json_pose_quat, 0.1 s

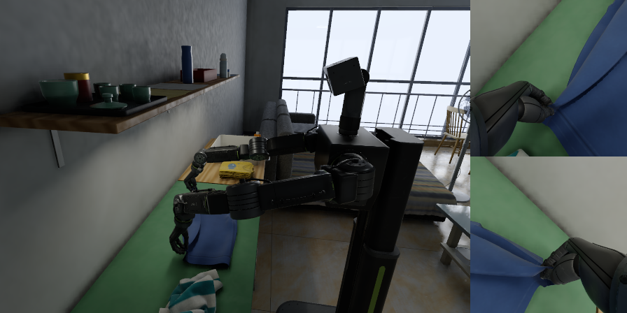R 697 -270 844, -26 0 -96, 96 0 -26, 0, tips 12 33 105, 19 43 106, 4 42 106, -10 38 103, -23 40 92. L 593 142 832, -44 0 -90, -90 0 44, 0, tips 13 -45 102, 18 -55 106, 4 -55 104, -11 -49 102, -23 -51 92. Base. Camera 306 910 1500, 14 -93 -35, -99 -15 2
{"right": {"position": [0.697, -0.270, 0.844], "rotation": [0.094, -0.701, -0.701, 0.094], "gripper": 0.000, "thumb": [0.012, 0.033, 0.105], "index": [0.019, 0.043, 0.106], "middle": [0.004, 0.042, 0.106], "ring": [-0.010, 0.038, 0.103], "little": [-0.023, 0.040, 0.092]}, "left": {"position": [0.593, 0.142, 0.832], "rotation": [0.161, 0.687, -0.690, -0.161], "gripper": 0.000, "thumb": [0.013, -0.045, 0.102], "index": [0.018, -0.055, 0.106], "middle": [0.004, -0.055, 0.104], "ring": [-0.011, -0.049, 0.102], "little": [-0.023, -0.051, 0.092]}, "base": [0.000, 0.000, 0.000]}

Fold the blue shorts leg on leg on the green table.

{"right": {"position": [0.697, -0.270, 0.845], "rotation": [0.094, -0.701, -0.701, 0.095], "thumb": [0.021, 0.077, 0.073], "index": [0.014, 0.016, 0.090], "middle": [0.005, 0.027, 0.096], "ring": [-0.010, 0.038, 0.102]}, "left": {"thumb": [0.019, -0.078, 0.076], "index": [0.016, -0.027, 0.094], "middle": [0.004, -0.046, 0.100]}}
